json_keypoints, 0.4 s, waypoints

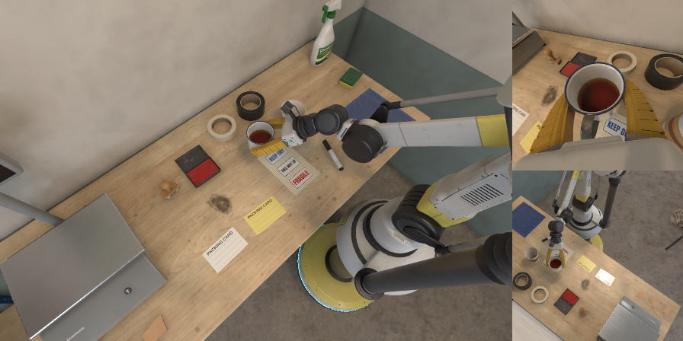R 523 157 129, 63 45 -63, 57 -82 0, 79. Camera 168 476 842, 34 -30 -89, -66 -75 0
{"arm": {"points": [447.1, 103.6, 205.2, 495.0, 197.6, 129.7, 551.5, 116.7, 129.2]}}

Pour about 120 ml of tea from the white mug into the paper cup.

{"arm": {"points": [436.6, 27.3, 252.4, 482.4, 110.5, 166.7, 531.2, 36.2, 166.7]}}
